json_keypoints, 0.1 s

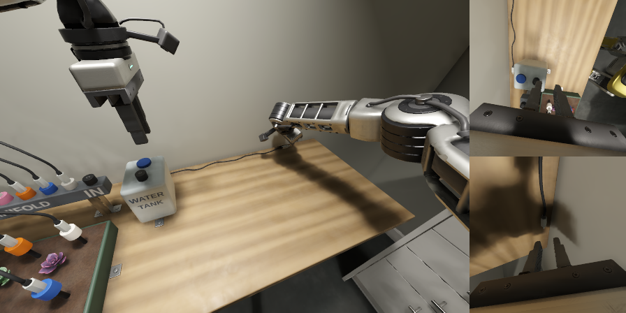R 689 -224 68, 54 -41 -74, 79 55 27, 24. L 382 172 282, 1 -1 -100, -96 -26 0, 24. Base. Head 0 40. Camera 125 0 440, 77 0 -64, 0 -100 0
{"right": {"points": [623.9, -175.7, 156.5, 671.3, -236.3, 61.9, 705.7, -212.3, 73.8]}, "left": {"points": [380.9, 174.1, 402.2, 360.3, 166.5, 282.2, 402.9, 178.1, 282.3]}, "base": [0.0, 0.0, 0.000], "head": [0.002, 0.699]}

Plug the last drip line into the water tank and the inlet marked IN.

{"right": {"points": [625.8, -175.7, 153.5, 673.3, -236.3, 58.9, 707.7, -212.4, 70.8]}, "left": {"points": [380.9, 174.1, 402.2, 360.1, 166.4, 282.2, 403.2, 178.2, 282.2]}, "head": [0.003, 0.700]}
